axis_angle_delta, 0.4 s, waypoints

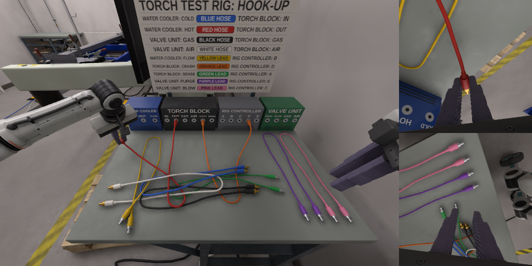R 339 -341 181, 11 17 -98, -85 53 0, 27. L 599 307 83, 30 30 -90, -72 69 -1, 14. Base. Head -2 41. Camera 154 -2 492, 76 -2 -65, -3 -100 0

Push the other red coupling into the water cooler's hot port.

left position: 3.4 -2.9 3.8; rotation: 0.03 -0.03 -1.00 30.2; gripper: 0.0
base: 0.0 0.0 0.0
